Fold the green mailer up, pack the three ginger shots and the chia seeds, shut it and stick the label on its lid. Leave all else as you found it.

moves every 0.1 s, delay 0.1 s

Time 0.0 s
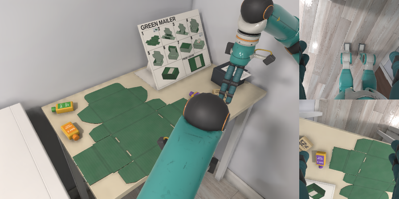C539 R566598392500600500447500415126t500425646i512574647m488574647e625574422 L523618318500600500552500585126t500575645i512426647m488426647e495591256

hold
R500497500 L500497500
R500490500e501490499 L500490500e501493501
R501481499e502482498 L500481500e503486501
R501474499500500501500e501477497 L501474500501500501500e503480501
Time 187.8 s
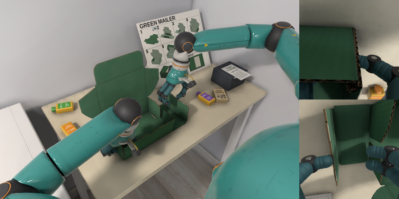C539 R523634415489599492422487439046t500469627i512532630m488532630e604570420 L474648367479595522422497437003t500512629i512491630m488491630e438601298

R501516494497499502500
hold
R500502499t500498502
hold
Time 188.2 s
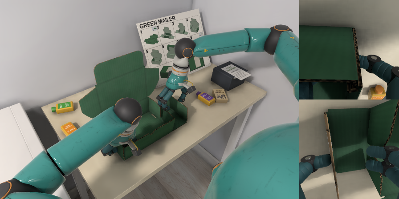C539 R523639413487599489423484438049t500466631i512532630m488532630e604572421 L474648367479595522422497438003t500512629i512491630m488491630e438601299

Rt500500499
Rt500501499
R500501500t500501500i500496500m500496500
R502503501500500499500t500501500i500495500m500495500
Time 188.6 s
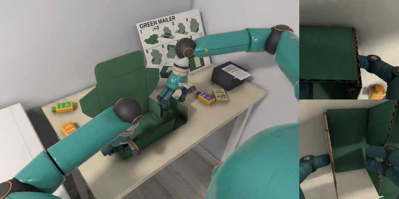C539 R523638413487599489423483438050t500465631i512532630m488532630e605572421 L474648367479595522422497438003t500512629i512491630m488491630e438601299

R505506502501500498500i500495500m500495500
R506508502502500498500i500495500m500495500
R505508502502500498500i500495500m500495500
R504508501501500498500i500495500m500495500
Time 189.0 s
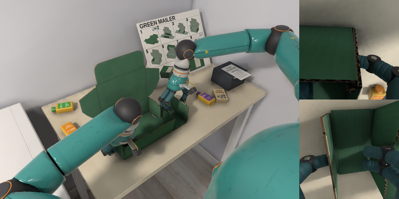C539 R525641414489599491423486438044t500465631i512526630m488526630e605573421 L474648367479595522422497438003t500512629i512491630m488491630e438601299

R504509501i500495500m500495500
R504509502501500499500i500495500m500495500
R504508503i500495500m500495500
R504508502501500499500i500495500m500495500
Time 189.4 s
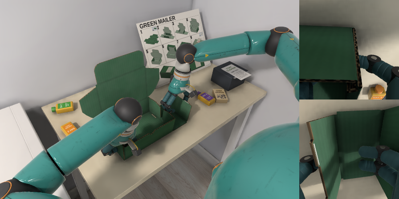C539 R527644415491599492422488438038t500465631i512521630m488520630e605574421 L474648367479595522422497438003t500512629i512491630m488491630e438601299

R504509502i500495500m500495500e501500500
R503509502i500495500m500495500e501499500
R503508503i500495500m500495500
R504507503i500495500m500495500
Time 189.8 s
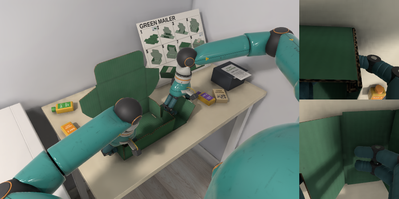C539 R528648416492599493422489438032t500466631i512515630m488515630e606574421 L474648367479595522422497438003t500512629i512491630m488491630e438601299

R505507503i500495500m500495500
R504507503i500495500m500495500
R504506503t500499501i500495500m500495500
Ri500495500m500495500
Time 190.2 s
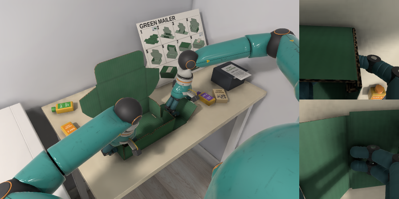C539 R530651417492599493422489438026t500466631i512509630m488509630e607576420 L475648367479595522422497438003t500512629i512491630m488491630e438601299

R501502501t500507499i500495497m500495497
Rt500515494i500490493m500490493
Rm500492494
Rt500512496i500490497m500490497
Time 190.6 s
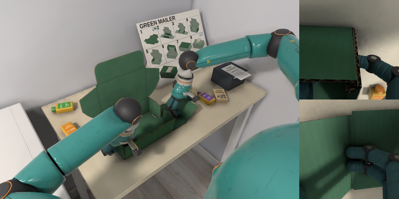C539 R531651417492599493422489438013t500473629i512504628m488503628e607576420 L475648367479595522422497438003t500511629i512491630m488491630e438601299

R501503500500500499500t500507498i500491499m500491499
Rt500508498i500491499
Rt500509496i500491497m500491497
R502505501
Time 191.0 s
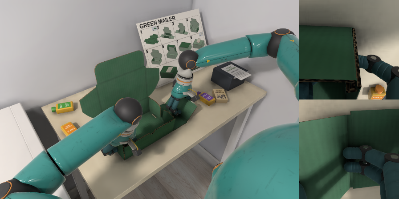C539 R530651417492599493422490438006t500476629i512500629m488500628e607575420 L475648367479595522422497438003t500511629i512490630m488490630e438601299

hold
R502505501t500511494i500491495m500491495
R501502500
R499498499499500500500
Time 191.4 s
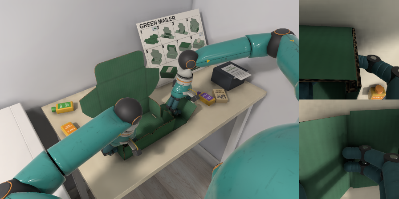C539 R530650417492599493422490438006t500476629i512499629m488499629e607575420 L475648367479595522422497438003t500511629i512490630m488490630e438602299

R498495498t500511495i500490494m500490494
R498493498500500501500t500512496i500489493m500490493
R497491498t500511497i500489492m500489492 Lm500516488
R497490498
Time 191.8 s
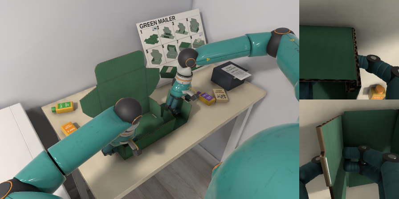C539 R529648416491599492422488438000t500483626i512498629m488498629e607575420 L475648367479595522422497438003t500511629i512490630m488490630e438602299

R496490497t500510497i500488491m500488491
R496489496t500511496i500488490
R493486494501500498500i500488490m500488490
R490482492502500497500
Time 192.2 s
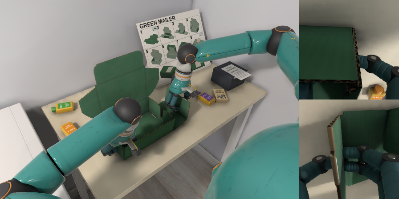C539 R528643415491599493422489438000t500482627i512497630m488497630e606573420 L474648367479595522422497438003t500511629i512490630m488490630e438601299

R487481491502500497500t500513495i500487489m500488489
R486482489503500496500
R484484487503500495500t500514494i500487488m500487488
R482487486504499495500
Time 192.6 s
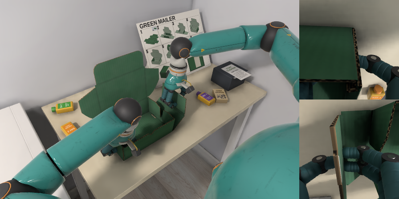C539 R523635411497600498421496438000t500482627i512497629m488497629e600570421 L474648367479595522422497437003t500511629i512490630m488490630e438601298

R481491485504499494500
R480494485504500494500t500515494i500486487m500486487
R480497484504500495500
R482499485503499496500
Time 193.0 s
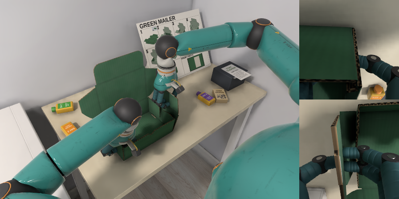C539 R516631406505600503422506438000t500482627i512497629m488497629e586567419 L474648367479595522422497437003t500511629i512490630m488490630e438601298

R489501490502499497500
hold
hold
R506501504497500503500t500511496i500488490m500488490
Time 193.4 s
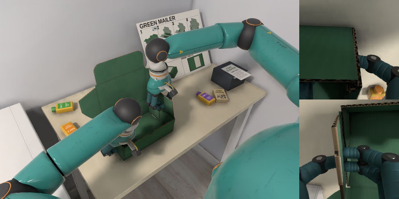C539 R512630403509599507422512438000t500482627i512497629m488497629e578567417 L474648367479595522422497438003t500511629i512490630m488490630e438602299

R512501509494500506500t500504499i500496497m500496497
R516502511494500508500t500499500i500501500m500501500
R516503511495499507500t500498500i500502500m500502500e534501504
R515503511495499507500t500496500i500503500m500503500e531500502
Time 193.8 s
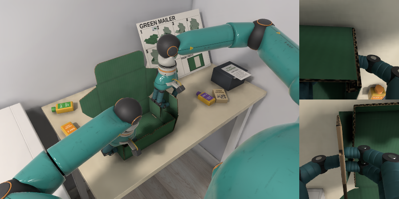C539 R517631406501600500422501438000t500481627i512499630m488498630e588568419 L475648367479595522422497438003t500511629i512490630m488490630e438601299

R514503511494500507500t500496500i500504500m500504500
R515503512494500507500t500489501i500519500m500519500
R515499512494500508500t500486505i500526501m500526501
R513489510493500509500t500485511
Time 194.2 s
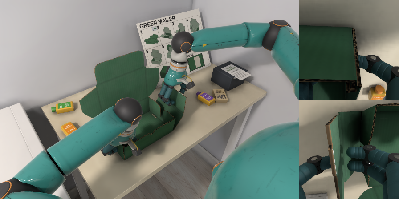C539 R522632411492599493422489438012t500476628i512505630m488504630e601568420 L474648367479595522422497438003t500511629i512490630m488490630e438601299

R511479508493500508500t500492506i500518500m500518500
R510474508493500509500t500498501
R511474508493500510500t500503496m500506500
R512475509492500510500t500504494
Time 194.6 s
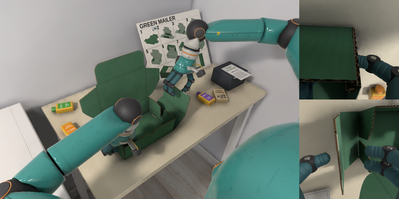C539 R527622415477595481426470440050t500463635i512531631m488530630e613567419 L474648367479595522422497438003t500511629i512490630m488490630e438601299

R512476509492500510500i500501500
R507486506495500506500m500501500
R502496502498500502500
hold
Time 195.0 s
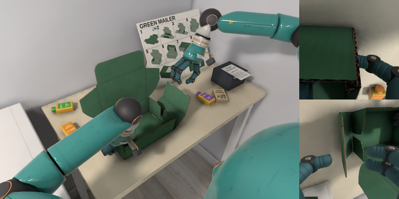C539 R531614418466590473430457444048t500467629i512532630m488531631e623565417 L475648367479595522422497438003t500511629i512490630m488490630e438601299

hold
R511511504495500505500
R521523508490499509500
R525528509488499511500
